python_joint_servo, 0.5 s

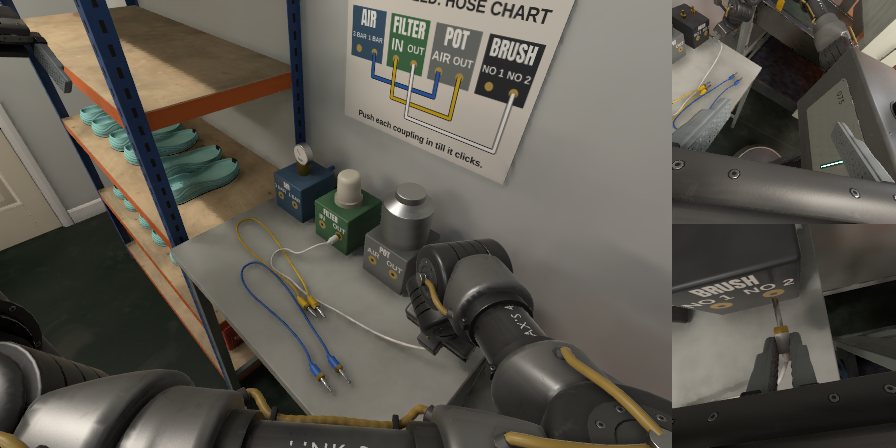R joints 107 75 -122 113 -61 -22 -36, 484 -525 59, 39 -15 -91, -35 -94 0, 14. L joints 94 38 -33 128 -64 41 -53, 320 75 462, -24 -83 -50, -96 13 24, 110. Torso joints 780. Camera 82 -489 631, 69 31 -66, 43 -90 2
right.servo_j([1.872, 1.307, -2.123, 1.976, -1.059, -0.386, -0.622])
right.gripper.move(0.014)
left.servo_j([1.633, 0.657, -0.573, 2.226, -1.113, 0.718, -0.918])
left.gripper.move(0.110)
torso.move(0.780)

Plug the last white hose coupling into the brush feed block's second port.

right.servo_j([1.861, 1.290, -2.115, 1.929, -1.037, -0.365, -0.655])
right.gripper.move(0.000)
